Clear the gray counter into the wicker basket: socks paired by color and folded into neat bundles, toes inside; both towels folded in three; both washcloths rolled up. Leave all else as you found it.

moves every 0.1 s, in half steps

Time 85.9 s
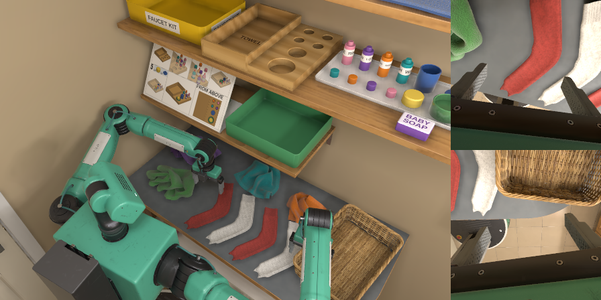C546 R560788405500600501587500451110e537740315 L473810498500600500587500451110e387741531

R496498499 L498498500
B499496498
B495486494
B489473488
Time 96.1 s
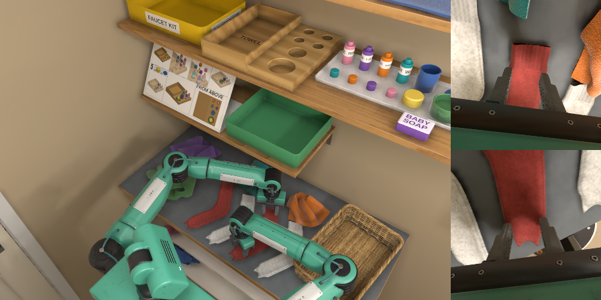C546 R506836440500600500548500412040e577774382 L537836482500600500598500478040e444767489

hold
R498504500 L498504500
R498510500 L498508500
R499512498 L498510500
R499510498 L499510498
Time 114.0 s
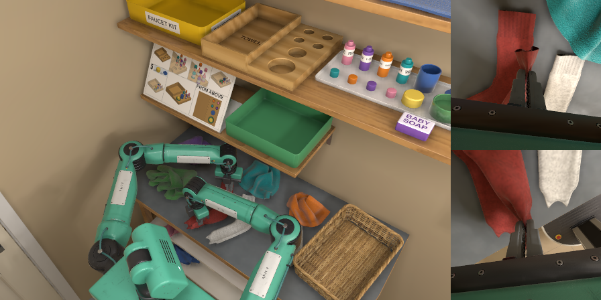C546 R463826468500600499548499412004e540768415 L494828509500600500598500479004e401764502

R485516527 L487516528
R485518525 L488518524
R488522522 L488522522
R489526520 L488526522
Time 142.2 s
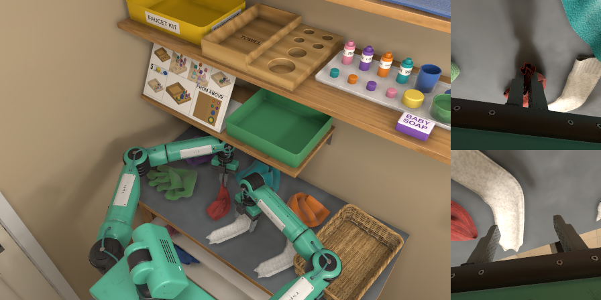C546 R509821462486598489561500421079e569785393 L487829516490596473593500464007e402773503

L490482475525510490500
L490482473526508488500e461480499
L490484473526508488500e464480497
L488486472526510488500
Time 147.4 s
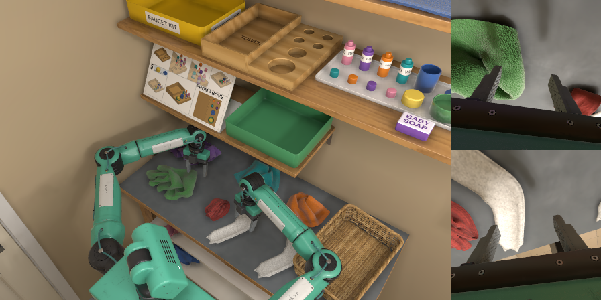C546 R509821463486598489561500421079e569785393 L457827532492598481592500461070e377770501

L499500506498498501500
L499496498500500500500
hold
R498498500500500500511
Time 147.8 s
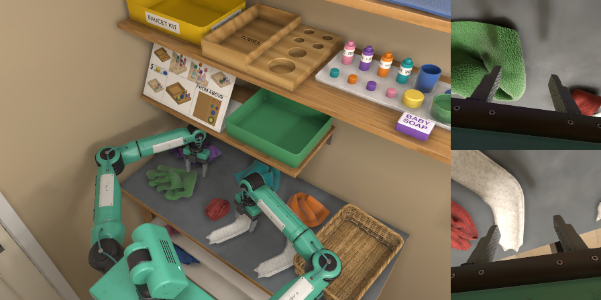C546 R509821462486598490561500421079e569785393 L456827533492598480592500461070e377770501

R486498513502496499500
R469500532505492495524
R455500547506488491500
R448500553509486490507
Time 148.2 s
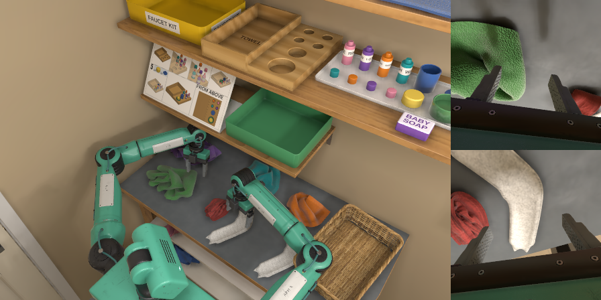C546 R501821471491599492566500425110e563784400 L456827533492598480592500461070e377770501

R443500554509486490500
R443502554508488492500
R444508552508490494500
R444512552508490494500
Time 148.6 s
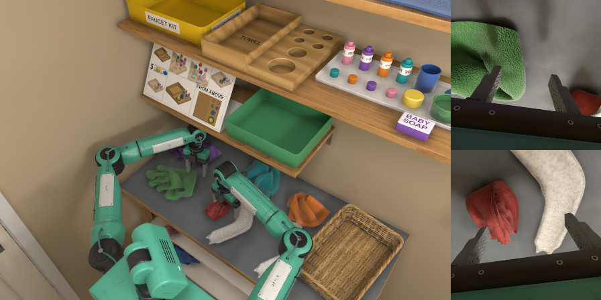C546 R488823483497600497573499431110e549781411 L457827533492598480592500461070e377770501

R447514547507490496500
R453512538507492496500
R471508524
hold
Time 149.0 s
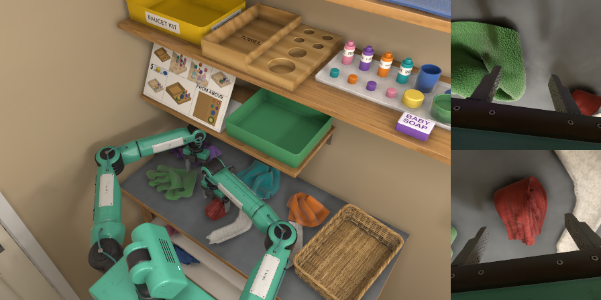C546 R480826490500600500576499435110e538781417 L456827533492598480592500461070e377770501

R500498498
hold
hold
R500510498
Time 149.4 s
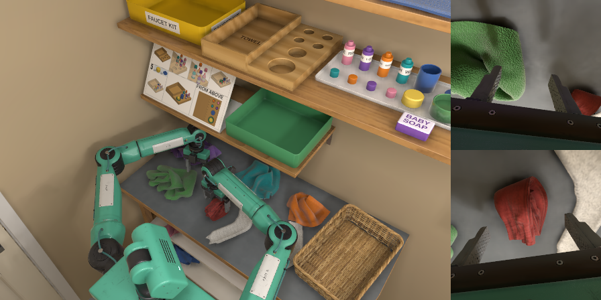C546 R480826490500600500576500435110e538781417 L456827533492598480592500461070e377770501

R500526498 L500498498
R501534496500498500500
R501534496
R501534496
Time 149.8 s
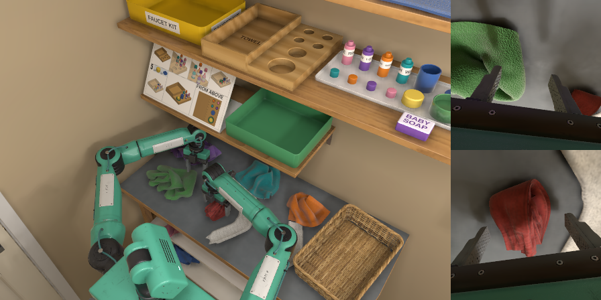C546 R480834490500600500576500435110e538784417 L457828533492598480592500461070e377770501

R500534498
R503522497
R501508496
hold
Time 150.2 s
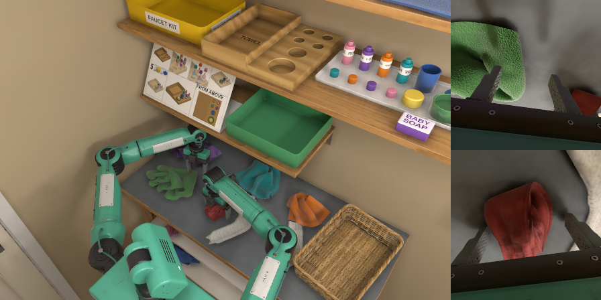C546 R480838490500600500576500435110e538787417 L457828533492598480592500461070e377770501

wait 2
R500500498
R500504498
R500508498
R500508498
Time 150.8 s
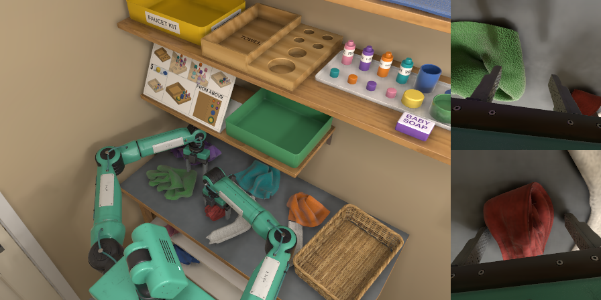C546 R480839490500600500576500435110e538788417 L457827533492598480592500461070e377770501

R501508496
R501508496
R500498498
hold
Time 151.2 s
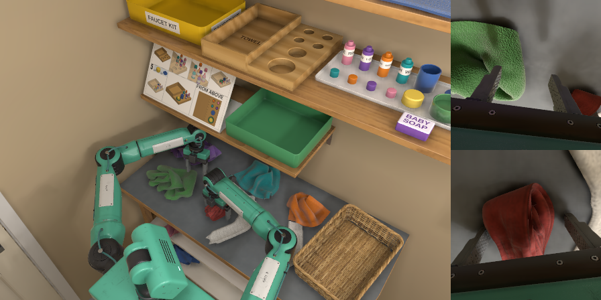C546 R480840490500600500576500435110e538788417 L457827533492598480592500461070e377770501

hold
hold
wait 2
R501498496500500500475
hold
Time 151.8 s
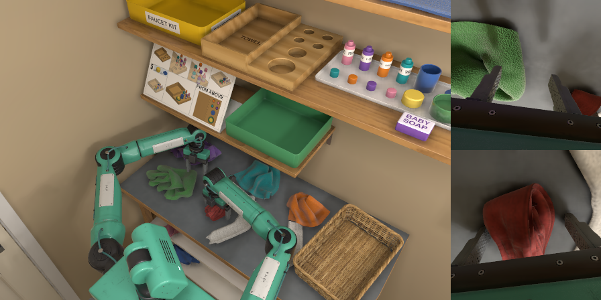C546 R480840491500600500576500435107e538788417 L457828533492598480592500461070e377770501

hold
hold
R499498496500500500490
R499498496500500500490
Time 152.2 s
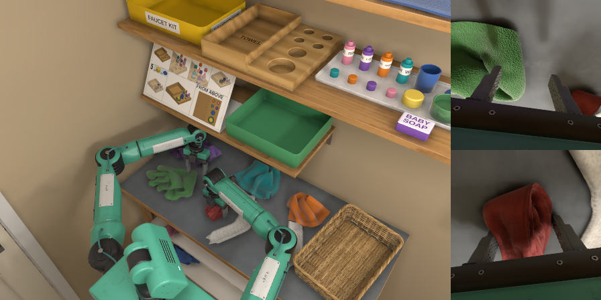C546 R480840490500600500576500435075e538788417 L457827533492598480592500461070e377770501

R500498498500500500490
R500498498500500500490
R500498498500500500492
hold
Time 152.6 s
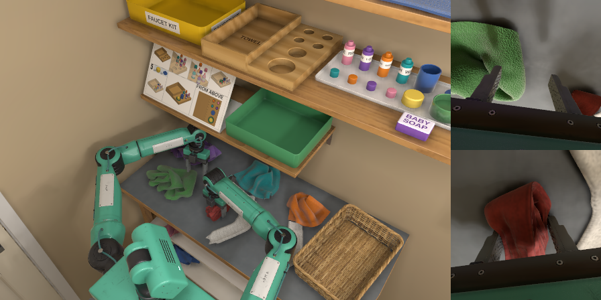C546 R480840490500600500576500435060e538788417 L457827533492598480592500461070e377770501

hold
hold
R501498496500500500490
R501498496500500500490
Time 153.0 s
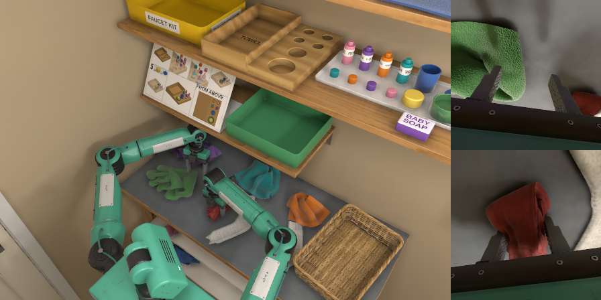C546 R480840490500600500576500435050e538788417 L457828533492598480592500461070e377770501

R500498498500500500490
hold
hold
hold
hold
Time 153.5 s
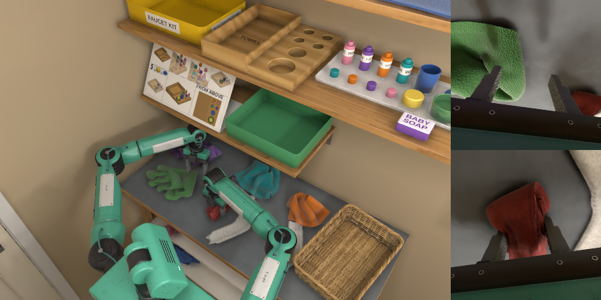C546 R481840490500600500576500435050e538788417 L457827533492598480592500461070e377770501

hold
hold
hold
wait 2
R499498496502500500490
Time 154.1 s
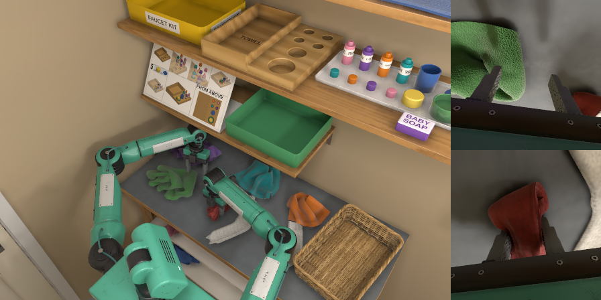C546 R480840490500600500576500435040e538788417 L457828533492598480592500461070e377770501

R499498496502500500490
R500498498500500500490
hold
hold
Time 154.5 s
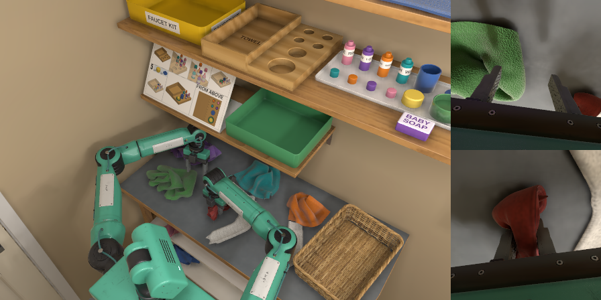C546 R480840490500600500576500435026e538788417 L457827533492598480592500461070e377770501

hold
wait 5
R501486494
R502474490
R505466489
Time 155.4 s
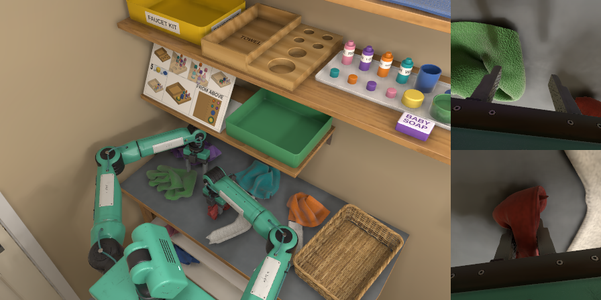C546 R481837490500600500576500435026e539787417 L457828533492598480592500461070e377770501

R510462486
R513464483
R513466481
R516468479
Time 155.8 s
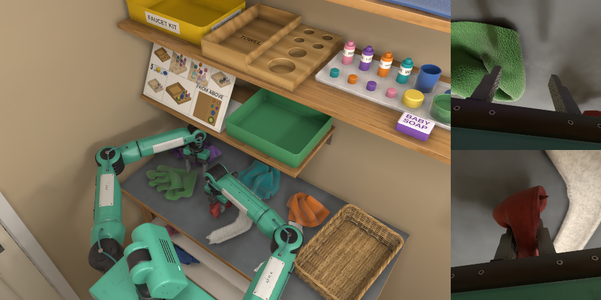C546 R483829486500600500576500435026e542783415 L457827533492598480592500461070e377770501

R518472478
R521474474
R525474473
R523480473
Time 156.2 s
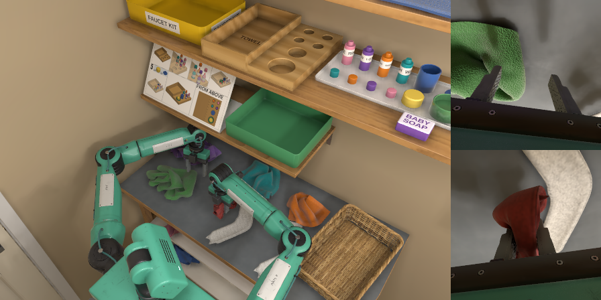C546 R488824482500600500576500435026e548780411 L457828533492598480592500461070e377770501

R520486476
R512492486
R503496495
hold
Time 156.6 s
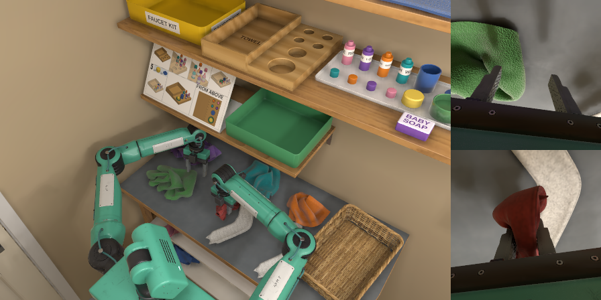C546 R490822479500600500576500435026e551780409 L457828533492598480592500461070e377770501

hold
hold
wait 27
R510492486 L503498497
R519486474500502500500 L506498493502498500497
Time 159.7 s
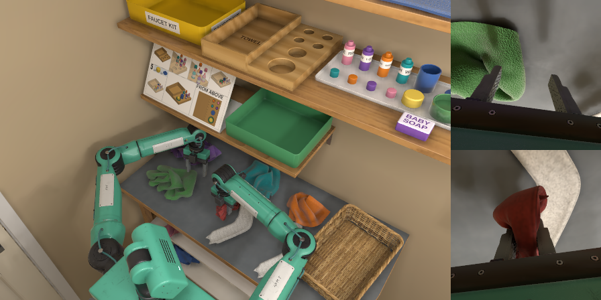C546 R490822479500600500576500435026e552779408 L457828533492598480592500461070e377770501

R527482466 L510496492502498499500
R531480460 L510496492502500499500
R535478457500502500500 L513498491502498499500
R540476454 L515498489504498499500
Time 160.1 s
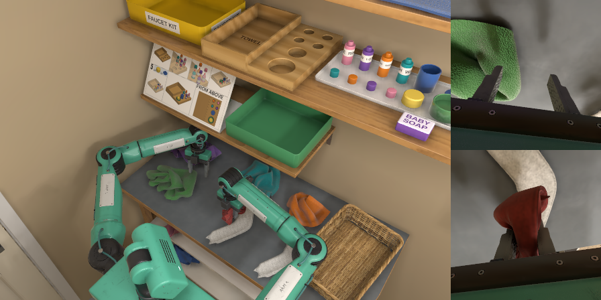C546 R497819471500600500576500435026e560778402 L459828532493598482593500462067e378770502

R548476450 L518498486504498499500
R553476445500502500500 L520498484504498499496
R555476444e547474444 L523498483504496499500
R554478448498502501500e543468443 L523498483
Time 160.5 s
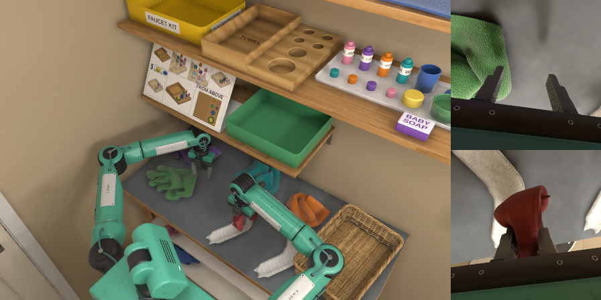C546 R509813459500600501575500434026e571775391 L463828529494599485593500465063e380770502

R556480448e541482442 L523498483502498499500
R558486449500502500500e539496442 L525500484504498499496
R560488451 L527498482504498499500
R560490451500502500500 L528498480504496499500
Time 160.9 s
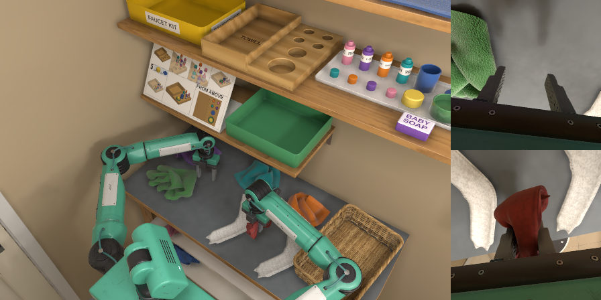C546 R522810449500600501574500433026e580772377 L469828526495599487594501466059e383769502

R561492453498502500500 L528498478
R565492454498502500500 L529498476502498499500
R566492457500502500500 L533500475503498497500
R568494457500502500500 L535500476504498499496
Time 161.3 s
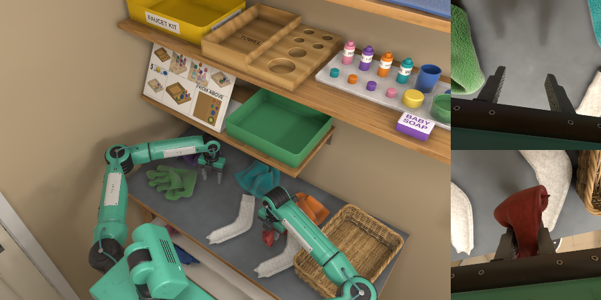C546 R536809439500600500573500431026e587773363 L476828521496599490595500468059e387769503

R570494460500502500500 L535498476504496499500
R571496462500502500500 L535498474
R571496464498502500500 L536500472502498499500e531494500
R572496467498504500500 L538500470504498499497e535492499
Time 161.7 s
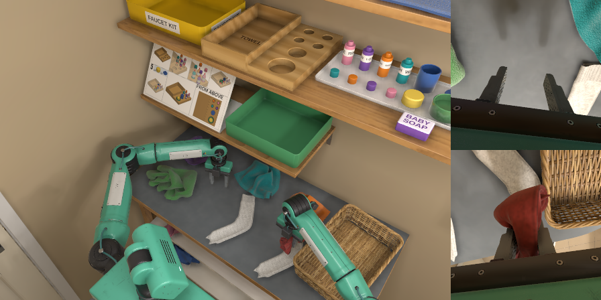C546 R552808431500600500572500430026e591775349 L484828516497600492595500470055e393768503

R574496469e509500449 L541500469504496499500e537496499
R571496470 L541500469502496499500e535500499
R569496472500502498500 L539498468502498499500e540498498
R568498474 L541500467504498499496e542498496
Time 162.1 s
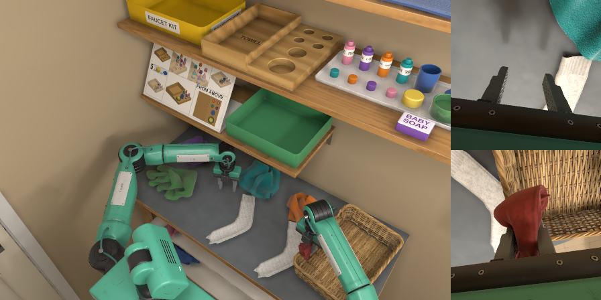C546 R568807425500600500570500429026e593775338 L493829509498600495596500472052e401767502

R572500477 L543500468504496499500e540500496
R577504480500502500500 L544500464e543498494
R584508486 L547500462502498499500
R589512489 L549500461502498499496
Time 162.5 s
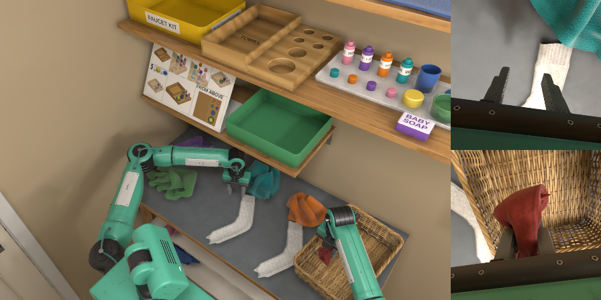C546 R585809421499600500570501428026e593777331 L503829502499600497597501474048e410766501

R590516494 L551500459502496499500
R583520498 L549502459502496499500
R576522501 L549502459502498499500
R567526502 L549502461504498499496
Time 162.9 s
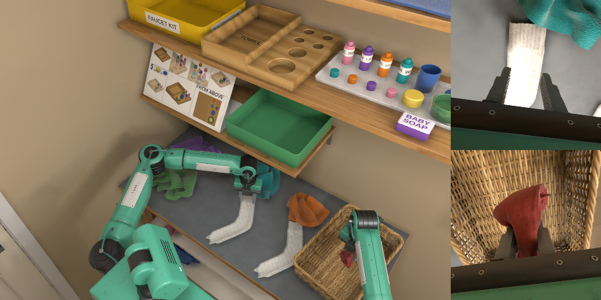C546 R605813420499600500570501428026e594779330 L515830493499600499597500476044e422766499

R549530504 L547502462
R533534506 L544502464502498499500
R521542505 L537502468500498498500
R514550503 L532502473e539498483
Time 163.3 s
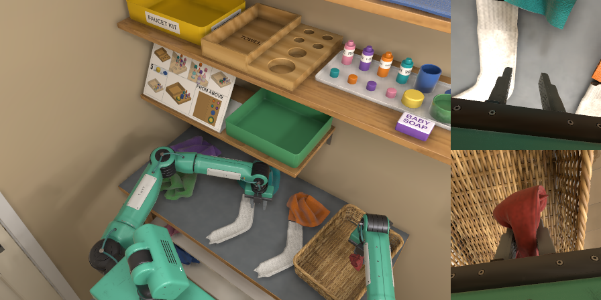C546 R613820421499600500570501428026e594782331 L524830486500600501598501478040e432766495

R510552502 L527502476e535498484
R506554501 L524500479
R501548502 L519502482
R498538501 L514502487
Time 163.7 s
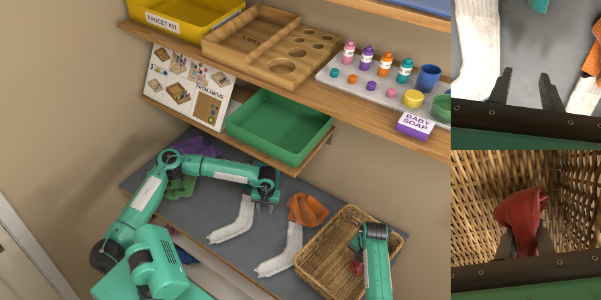C546 R616834422499600500570500428026e594786331 L531831481500600501598500478040e438766492

R498520500 L506500493
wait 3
L498498500
hold
R496496501 L496498501
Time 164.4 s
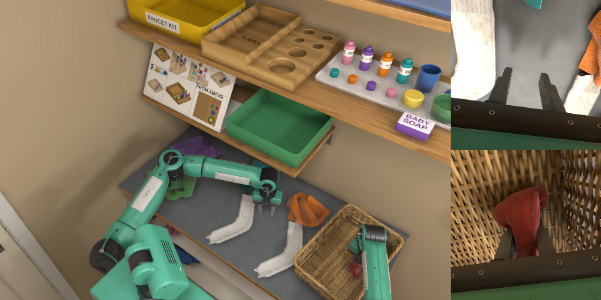C546 R616837422499600500570500428026e594788331 L532831480500600501598500478040e440766492

R493496502
L496498501
hold
hold
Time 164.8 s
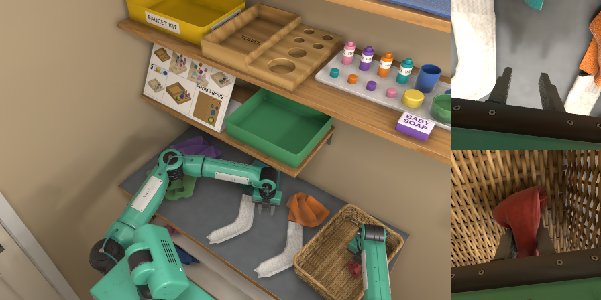C546 R615837422499600500570500428026e594787331 L532831480500600501598500478040e439766492

R498500500500500500516
R498502500500500498533
hold
R498498500500500500500
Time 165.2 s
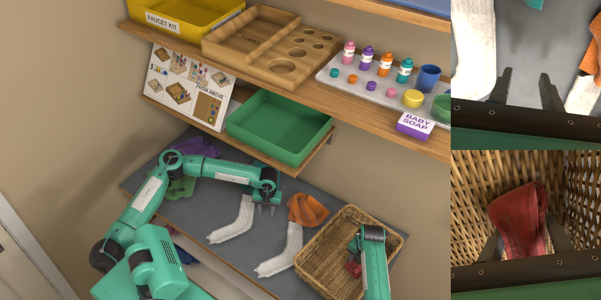C546 R615837422500600500570500428059e594788331 L532831480500600501598500478040e439766492

hold
R496498499500500500516
hold
hold
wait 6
